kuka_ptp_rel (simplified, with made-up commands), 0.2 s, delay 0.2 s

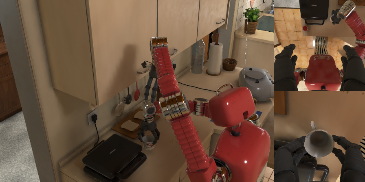R joints 76 25 -71 82 -106 100 40, 567 -120 108, 0 0 -100, -97 -24 0, 64, tips 19 -41 146, 18 39 146, -18 38 146, -18 -39 146. L joints 158 7 -121 63 -25 108 -42, 397 40 580, 0 0 -100, 0 -100 0, 126, tips 18 74 147, 18 -74 147, -18 -74 147, -18 74 147. Torso joints 505. Camera -298 1122 1325, 53 -69 -50, -80 -59 -2

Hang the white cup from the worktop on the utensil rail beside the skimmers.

R: PTP_REL {A1 -0.87, A2 2.93, A3 1.78, A4 0.34, A5 -4.64, A6 -10.35, A7 -5.64}
R: GRIP(48.8)
L: PTP_REL {A1 0.00, A2 0.09, A3 -0.02, A4 0.07, A5 -0.02, A6 -0.02, A7 -0.03}
